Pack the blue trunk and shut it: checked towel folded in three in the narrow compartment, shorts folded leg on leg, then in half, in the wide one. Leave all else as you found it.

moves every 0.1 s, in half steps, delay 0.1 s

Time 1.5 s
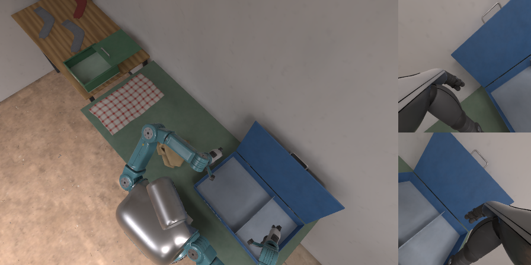C566 R599852268500600500568500573096t515488623i521606624m504606625e565851200 L531829358500600500432500427096t515512623i521394624m504394625e457796383

hold
B499502500
B498508500
B496516500
B493525500
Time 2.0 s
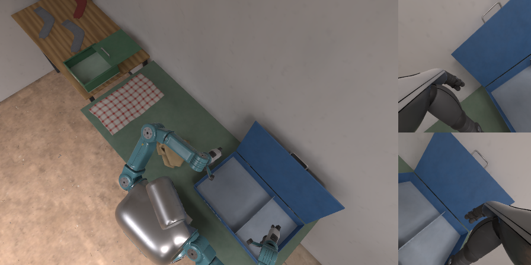C566 R597852270500600500568500573096t515488623i521606624m504606625e562851202 L529829359500600500432500427096t515512623i521394624m504394625e454796384

B491533500
B489540500
B488545500
B486551501
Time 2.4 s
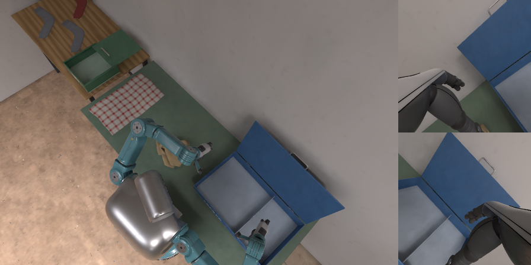C566 R581852278500600500568500573096t515488623i521606624m504606625e546851210 L513829367500600500432500427096t515512623i521394624m504394625e438796392

B485556501
B484560500
B483563500
B482565500
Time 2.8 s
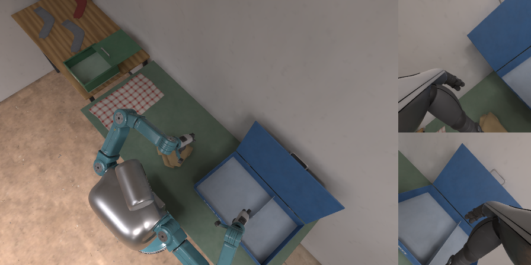C566 R557852291500600500568500573096t515488623i521606624m504606625e522851223 L489829380500600500432500427096t515512623i521394624m504394625e414796405

B482567500
B482567500
B482566501
B482564501
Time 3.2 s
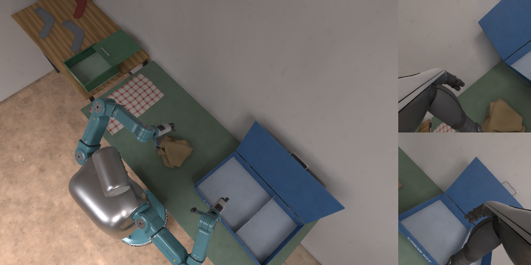C566 R529851306500600500568500573096t515488623i521606624m504606625e495851237 L461829395500600500432500427096t515512623i521394624m504394625e386796420

B483561500
B485557500
B486552500
B487547500
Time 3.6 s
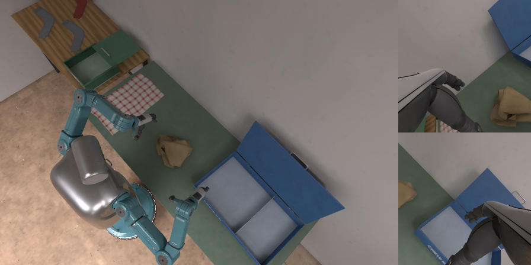C566 R506851318500600500568500573096t515488623i521606624m504606625e471851250 L437829407500600500432500427096t515512623i521394624m504394625e363796432

B489541500
B491534501
B493527501
B495519500
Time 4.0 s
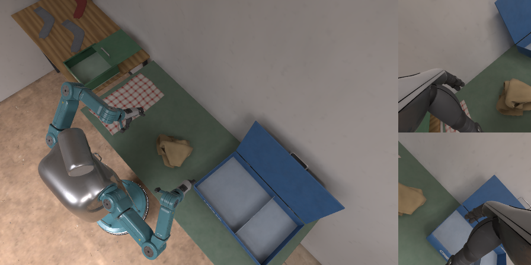C566 R491851326500600500568500573096t515488623i521606624m504606625e457851258 L423829415500600500432500427096t515512623i521394624m504394625e348796440

B497511500
hold
hold
R488500512t500501500i500499500m500499500 L490506506t500499500i500501500m500501500 B500500500
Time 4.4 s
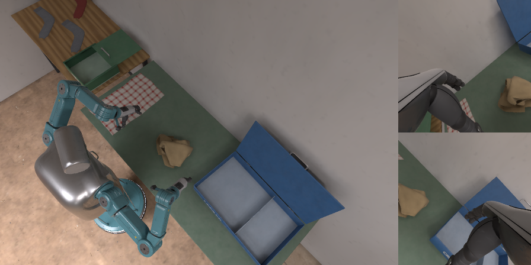C566 R489852327500600500568500573096t515488623i521606624m504606625e455851259 L420829416500600500432500427096t515512623i521394624m504394625e346796441

R471498529t500506501i500494501m500493500 L474512512t500494501i500506501m500507500
R452496546t500511501i500488501m500488500 L454516522t500489501i500512501m500512500
R444498555t500514501i500486501m500488500 L448522525t500485501i500514501m500512500
R442498559t500513500i500488500m500488500 L446524524t500487500i500512500m500512500
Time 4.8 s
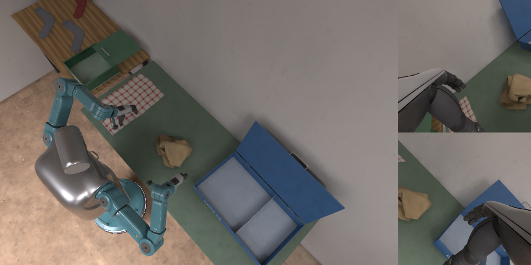C566 R480851336500600500568500573081t515498624i521594626m504596625e457848262 L412832420501600500432500427081t515502624i521406626m504404625e339798447

R439496559t500512500i500489500m500488500 L446524524t500488500i500511500m500512500
R439496559t500512500i500489500m500488500 L445524526t500489500i500511500m500512500
R439498559t500507500i500495500m500494500 L444524527t500493500i500505500m500505500
R439498559t500505500i500496500m500495500 L445524526t500495500i500504500m500505500e443516525
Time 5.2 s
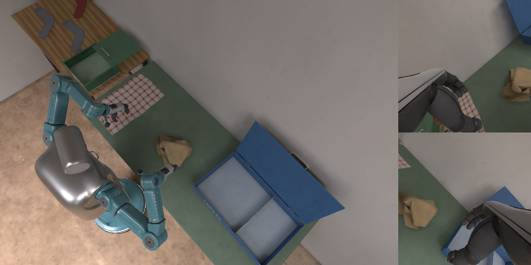C566 R468850349500600500568500573055t515512624i521581626m504583625e462838268 L401837426501600500432500427055t515488624i521419626m504417625e328802454

R440496557t500503500i500498500m500499500 L445524526t500497500i500502500m500501500
R440496557t501512499i500491499m500495499e521444559 L443522525t500487499i500509499m500505499
R439496559t500501500i500499500m500499500 L443524525t500498500i500502500m500501500
R441498560m500499500 L445524526t500502500i500499500m500501500
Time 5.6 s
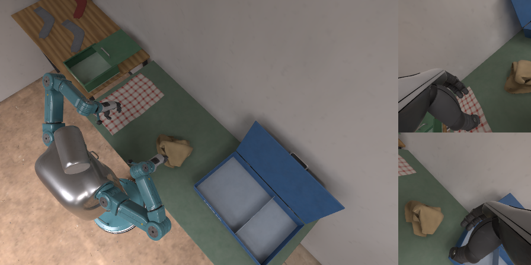C566 R455850362500600500568500573043t516519624i521576625m504579625e467826281 L389843431501600500432500427042t515480624i521424625m504421625e315807459

R442498559 L447524527
R444496555 L449522523i500498500
R450496549e497452571 L453520521t500501500
R460498539e497466556 L463516515
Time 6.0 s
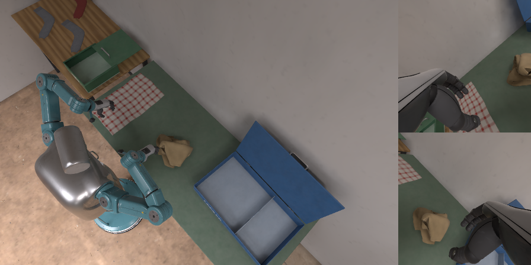C566 R443849374500600500568500573049t515515624i521579626m504580625e467813296 L378847436501600500432500427050t515486624i521421625m504420625e303813462

R472498528e495478539 L475510511
R487500513 L488504505
hold
hold
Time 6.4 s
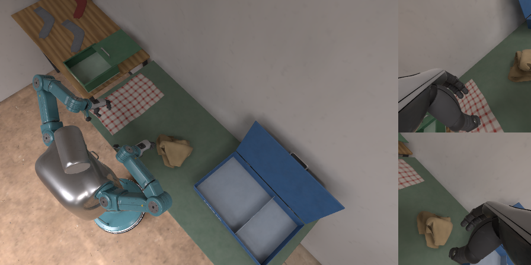C566 R439849378500600500568500573049t515515624i521579626m504580625e467810301 L374849438500600500432500427050t515486624i521421625m504420625e299816462

hold
R500500500
B500506499
R500500500500502500500 B500516498
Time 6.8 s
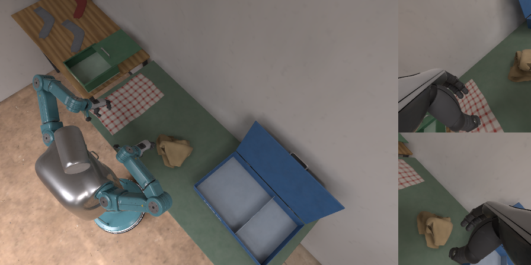C566 R439849378500600500568500573049t515515624i521579626m504580625e466810301 L374849438500600500432500427050t515486624i521421625m504420625e299816463

L498502503500502500500 B501528498
L494502506 B501538497
L497502505500500500500 B501547496
B502554495
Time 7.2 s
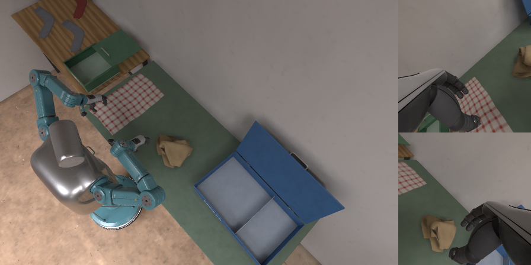C566 R428849388500600500569500572049t515515624i521579626m504580625e454810311 L364849449500600500431500428050t515486624i521421625m504420625e289816474

L497500501 B502560494
B502563494
B502565494
B502564494
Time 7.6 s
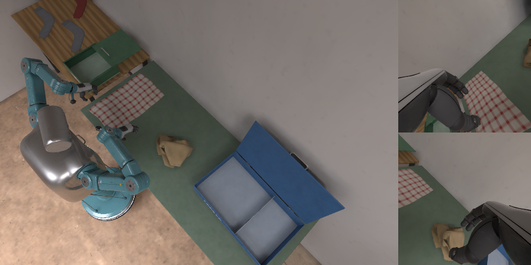C566 R409849406500600500571500571049t515515624i521579626m504580625e434810329 L346849469500600500430500429050t515486624i521421625m504420625e271816495

B502561494
B502556494
B501550495
B501542496
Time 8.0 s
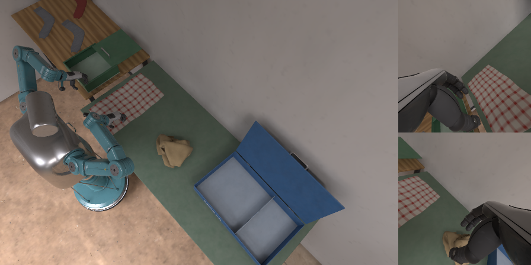C566 R392849423500600500572500569049t515515624i521579626m504580625e416810345 L330849487500600500428500430050t515486624i521421625m504420625e256816514

B501533497
B501523498
B500511499
hold
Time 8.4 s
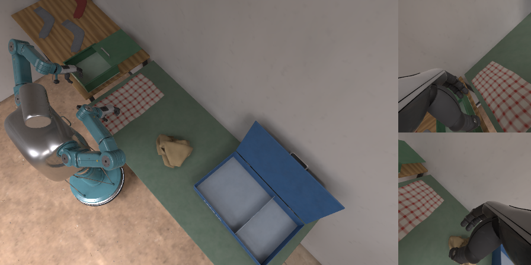C566 R384849431500600500572500569049t515515624i521579626m504580625e408810353 L323849495500600500428500431050t515486624i521421625m504420625e249816523

R503500495
hold
hold
hold
